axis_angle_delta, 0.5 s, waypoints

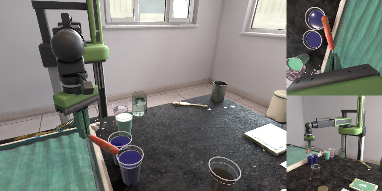R 856 -52 130, 0 1 -100, 51 -86 -1, 3. Camera 1306 -60 445, -83 38 -42, 41 91 0

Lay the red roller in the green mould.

position: -0.3 -7.7 0.0; rotation: -0.02 0.01 -1.00 17.9; gripper: 0.0
